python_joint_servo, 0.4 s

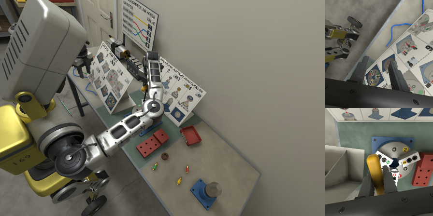R joints 100 7 -84 60 -85 101 -138, 526 -22 221, 0 0 -100, 21 -98 0, 17. L joints 109 73 -88 130 108 -102 -10, 309 270 212, 0 0 -100, 94 35 0, 43. Torso joints 428. Base. Camera 54 -445 820, 57 33 -75, 69 -69 21
right.servo_j([1.741, 0.123, -1.471, 1.048, -1.481, 1.758, -2.412])
right.gripper.move(0.017)
left.servo_j([1.906, 1.275, -1.536, 2.277, 1.878, -1.777, -0.173])
left.gripper.move(0.043)
torso.move(0.428)
base.move(0.000, 0.000, 0.000)

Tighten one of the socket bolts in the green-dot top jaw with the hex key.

right.servo_j([1.752, 0.131, -1.487, 1.060, -1.462, 1.744, -1.460])
right.gripper.move(0.000)
left.servo_j([1.906, 1.275, -1.536, 2.278, 1.879, -1.777, -0.172])
